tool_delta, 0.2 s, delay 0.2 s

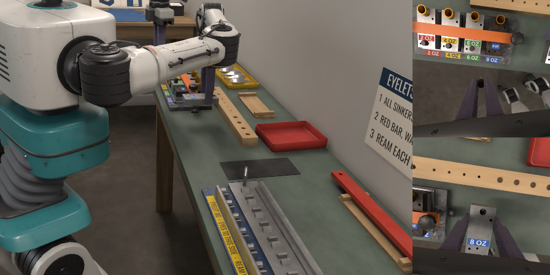R 29 479 1259, 0 100 -1, 23 -1 -97, 50. L -138 401 1420, 0 100 0, 48 0 -88, 13. Base. Camera 566, 3 44 90, 100 -6 0

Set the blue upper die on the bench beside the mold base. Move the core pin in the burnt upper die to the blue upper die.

R502496562501500500490 L500500500500500500487 B500500500
